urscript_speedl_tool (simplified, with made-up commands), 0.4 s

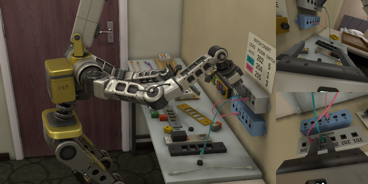R 423 653 1386, 55 83 7, -13 0 99, 26. L 240 782 1637, 44 15 -88, -89 0 -45, 110. Base. Camera 939, 0 42 91, 100 0 0

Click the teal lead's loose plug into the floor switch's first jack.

right: speedl(in_tool([-0.006, 0.000, 0.003, 0.00, 0.00, 0.00]), a=5)
right: rq_move(196)
left: speedl(in_tool([0.000, 0.000, 0.000, 0.00, 0.00, 0.00]), a=5)
left: rq_move(0)
set_base([-0.001, 0.000, -0.001])
